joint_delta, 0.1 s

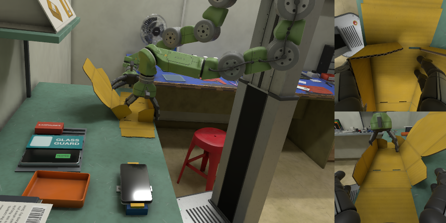R joints 53 14 44 2 108 -142 12, 411 -329 876, 26 91 -32, 96 -27 0, 126, tips 18 -98 129, 18 98 132, -18 98 131, -18 -98 132. L joints -38 -3 57 38 37 -108 -123, 444 -103 853, 3 -7 -100, 96 -27 5, 121, tips 19 68 147, 18 -69 146, -18 -68 147, -18 68 147. Torso joints 777. Base. Camera 870 924 1336, -44 -82 -38, -90 42 13

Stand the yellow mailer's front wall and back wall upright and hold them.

R465448531515504540488500t501499500i500501499m500501499r500499499 L506527477472516500490497t499498501i500501501m500500500r500500500 B500500500
